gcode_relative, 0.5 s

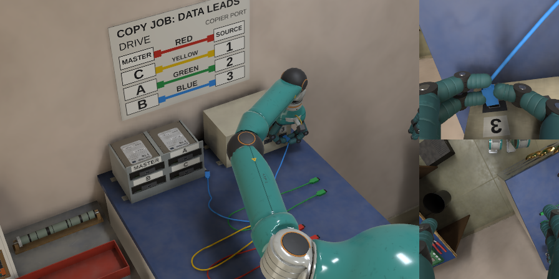R 331 -164 325, 0 0 -100, 0 100 0, 126, tips 0 -75 146, 12 74 147, -12 74 147. L 668 150 35, 7 3 -100, -25 97 1, 3, tips 0 13 129, 12 -6 130, -12 -10 131. Base. Camera -852 406 1290, 78 -1 -63, -4 -100 -4

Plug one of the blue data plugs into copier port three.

T2 G91 G1 X-8.5 Y-2.1 Z-0.6 A0.0 B0.0 C0.0 S20.5
T2 M100 (thumb) 0.0 21.3 8.7
T2 M100 (index) 0.0 -23.2 6.9
T2 M100 (middle) 0.0 -22.0 6.3
M100 (base) 0.4 0.0 0.0
